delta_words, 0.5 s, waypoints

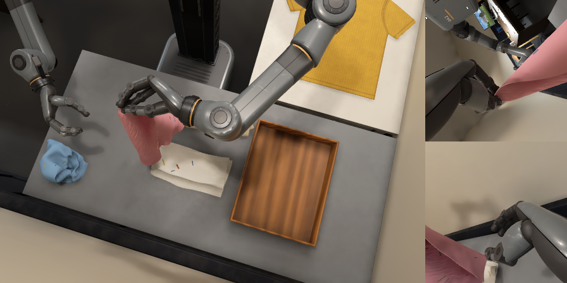R -388 891 245, 88 35 -31, -34 2 -94, 34, tips 17 21 123, 26 72 124, 6 72 124, -15 72 121. L -189 667 216, -94 17 -28, 28 -1 -96, 0, tips 14 -43 123, 24 -50 125, 6 -51 125, -13 -48 121. Base. Camera 1165, 0 98 20, 100 0 0

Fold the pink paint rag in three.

R up 5 near 5 tipnear 1 ccw 6 tipright 1 close 1t500500500i500500500m500501500r500500500 L right 3 up 1 away 13 cw 13t506476489i499517492m500508496r500500500 B500500500
